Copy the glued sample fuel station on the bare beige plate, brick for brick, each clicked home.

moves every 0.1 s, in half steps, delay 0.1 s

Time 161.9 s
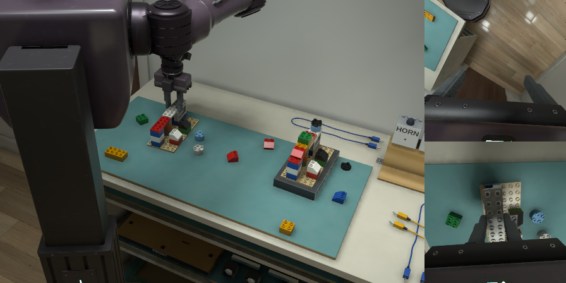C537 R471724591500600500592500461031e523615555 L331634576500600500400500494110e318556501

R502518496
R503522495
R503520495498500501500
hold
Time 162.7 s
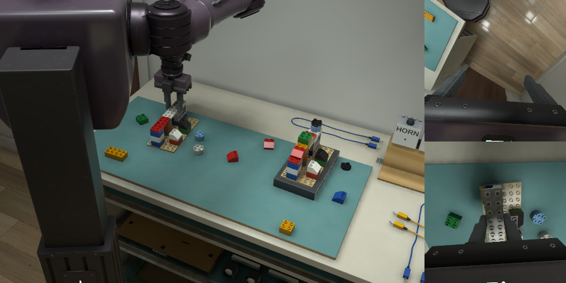C537 R471725591501600501592500461031e523616556 L330634576500600500400500494110e318556502

R502500496
hold
hold
R500492497
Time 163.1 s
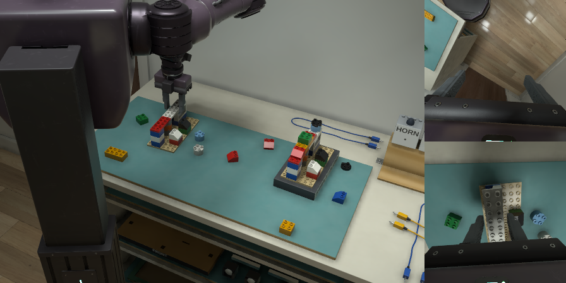C537 R472726591500600500592500461043e523616555 L331634576500600500400500494110e318556501

R500478497
R497464497500498500500
R486460486500492500500
R473466470500484500500
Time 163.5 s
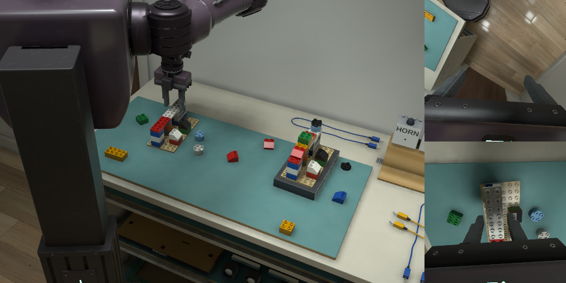C537 R471720591500600500593500463043e524613555 L331634576500600500400500494110e318556501

R461480459500468500500
R454496453500452500500
R446506443500438500500e468498521
R439508438500430500500e457494527
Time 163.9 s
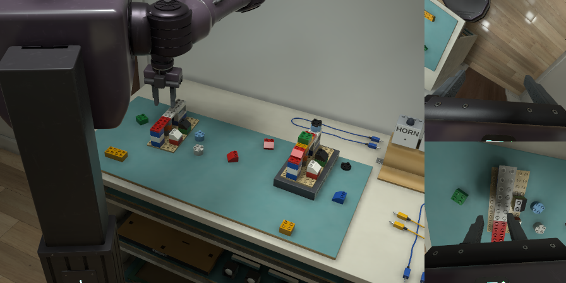C537 R462717582500600500600500491043e521612557 L331634576500600500400500494110e318556501

R437510435500426500500
R434512432500426500500
R436516431498426501500
R437520433498426501500
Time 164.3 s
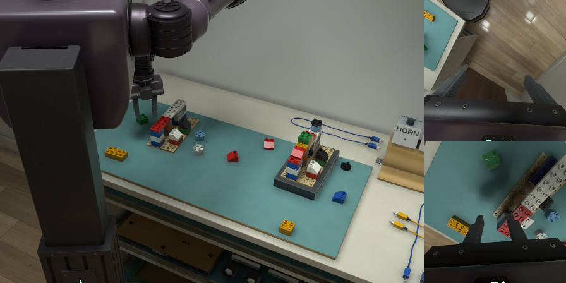C537 R447720568500600500589499545043e509613563 L330634576500600500400500494110e318556501

R440524436500428500500
R442528439501434502500e426516519
R450530448500446503500e430516513
R460534458500460500500e442524508
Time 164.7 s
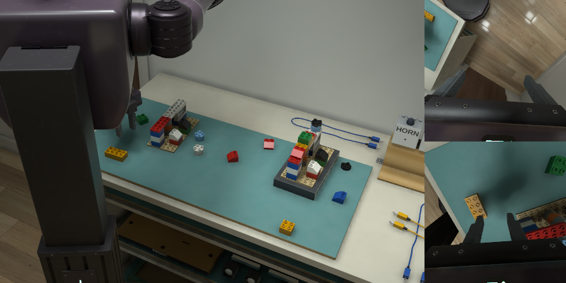C537 R434726554500600500554500584043e493616568 L330634576500600500400500494110e318556501

R476536471500478500500e458526503
R488536482e476528499
R496522493
hold
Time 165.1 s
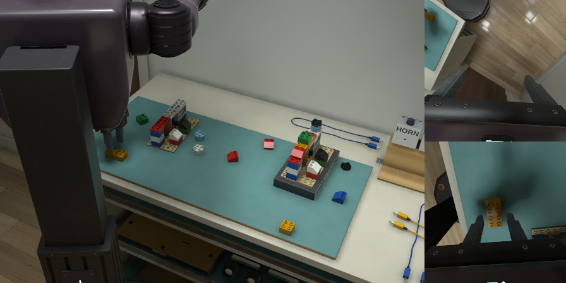C537 R429734549500600500542500591043e486622568 L330634576500600500400500494110e318556501

hold
hold
R502508499
R503516497500498500500
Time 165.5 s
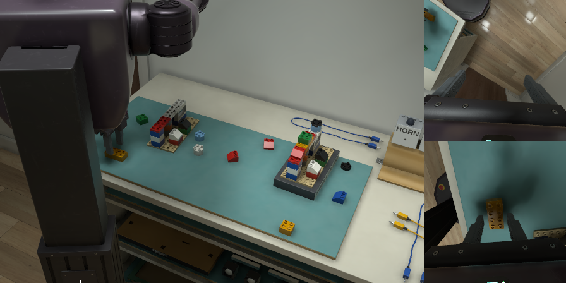C537 R429734549500600500542500591043e487622568 L330634576500600500400500494110e318556501

R503520497
R503520497
R503516497
R502510499500500500460
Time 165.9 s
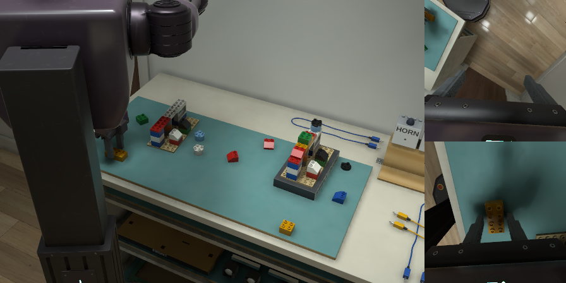C537 R429738549500600500541500591043e486625568 L330634576500600500400500494110e318556501

R502504499500500500460
R502500499501500502460
R502498499501500502464
hold
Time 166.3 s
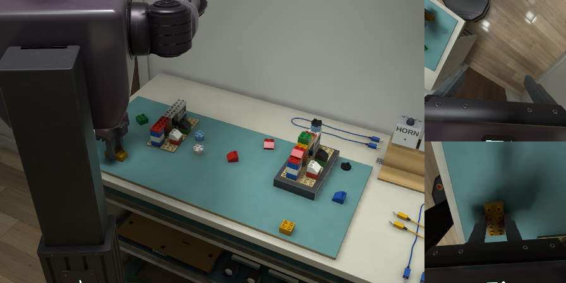C537 R429739549500600500541500591031e486625568 L330634576500600500400500494110e318556501

hold
R502496499
R504482499
R507464502500502500500
R516456510500512500500
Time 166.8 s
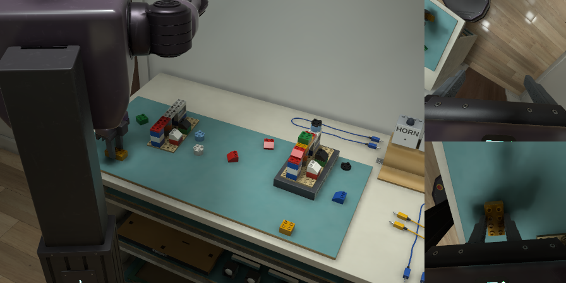C537 R429738549500600500541500591031e487624568 L330634576500600500400500494110e318556501

R529454520500526500500
R538454528500540500500
R545458533499552498500
R549458535500562500500
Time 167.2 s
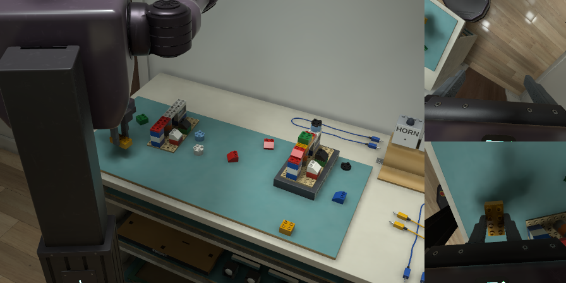C537 R436727555500600500561500579031e499617567 L330634576500600500400500494110e318556501

R552458538500568500500e566472482
R554462541500570500500
R554466541500568500500
R553472539500568500500
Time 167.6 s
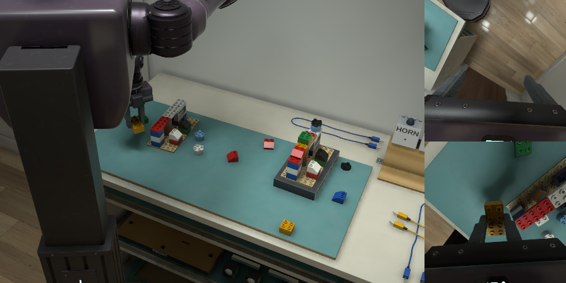C537 R447718563500600500592500538031e513612561 L330634576500600500400500494110e318556501

R553478539500568500500
R550482536499562498500
R544484531499556498500
R536488528502548499500
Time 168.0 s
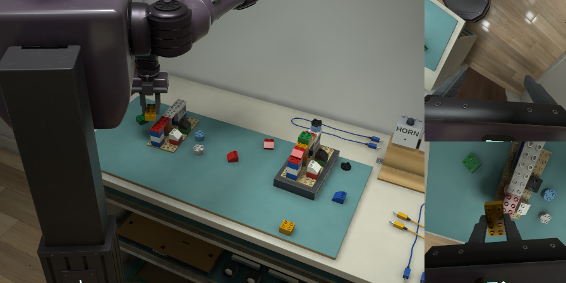C537 R458713572500600499599500490031e523611556 L331634576500600500400500494110e318556501

R533496525502540499500e518496490
R529508520500530500500
R525520518500518500500
R516528510500508500500
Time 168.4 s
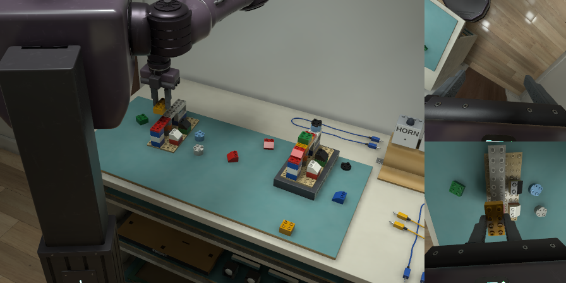C537 R465714578500600500593500463031e526611553 L331634576500600500400500494110e318556501

R507528502
R500516497
hold
hold
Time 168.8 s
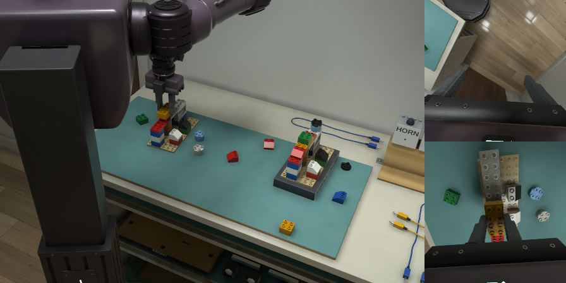C537 R466719579500600500592500461031e526613553 L331634576500600500400500494110e318556501

hold
R504508499
R504516499
R502512499
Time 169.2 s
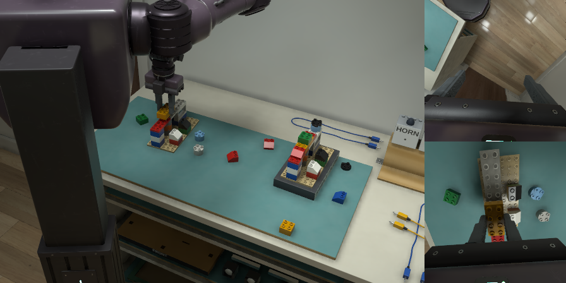C537 R466720579500600500592500461031e526614553 L331634576500600500400500494110e318556501

R498504501
R499502498
R499500496
R502500496
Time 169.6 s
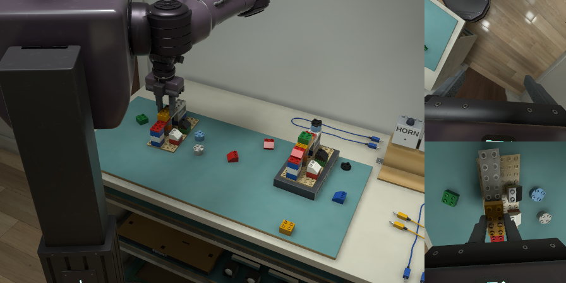C537 R466721579500600500592500461031e526614554 L331634576500600500400500494110e318556501

R504500499
R504502499
R502504499
R502512499
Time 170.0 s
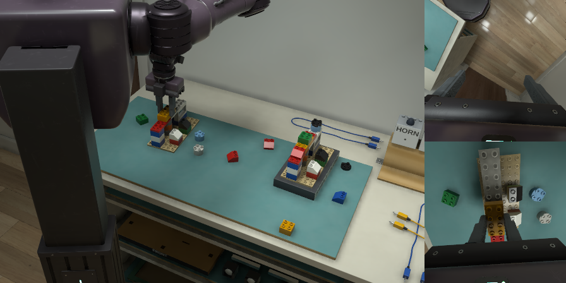C537 R466721579500600500592500461031e526615554 L330634576500600500400500494110e318556501

R503518497
R503524497
R505528496
hold
